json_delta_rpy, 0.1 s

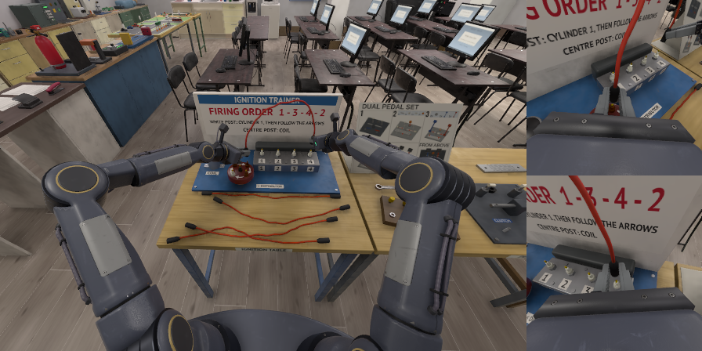R 795 -153 964, 79 35 -51, 40 -91 0, 16. L 699 136 954, 70 -51 -50, -59 -81 0, 16. Base. Head 5 45. Camera 56 7 1468, 70 6 -71, 8 -100 0

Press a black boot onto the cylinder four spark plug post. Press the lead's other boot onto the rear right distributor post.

{"right": {"grip": 0.00}, "left": {"grip": 0.00}}
